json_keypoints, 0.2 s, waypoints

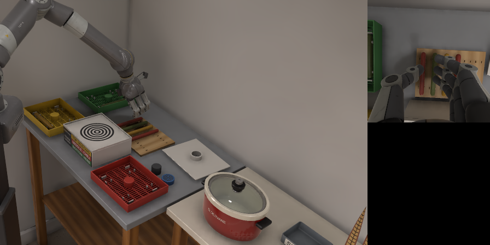R 529 -474 99, 23 -24 -94, -75 -66 -2, 23, tips 0 -24 176, 30 22 178, 0 22 178, -30 22 178. Base. Camera -1216 -614 1085, 86 -4 -51, 1 -99 10
{"arm": {"points": [501.4, -445.6, 212.2, 545.1, -459.8, 99.4, 513.3, -488.0, 98.6], "thumb": [0.0, -23.8, 175.8], "index": [30.3, 22.2, 178.4], "middle": [0.0, 22.0, 178.3], "ring": [-30.3, 22.0, 178.4]}, "base": [0.0, 0.0, 0.000]}

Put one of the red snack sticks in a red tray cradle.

{"arm": {"points": [477.1, -488.6, 211.7, 510.2, -495.4, 94.6, 478.0, -523.5, 95.0], "thumb": [0.0, -23.4, 175.8], "index": [30.3, 21.6, 178.5], "middle": [0.0, 21.5, 178.4], "ring": [-30.3, 21.5, 178.4]}}
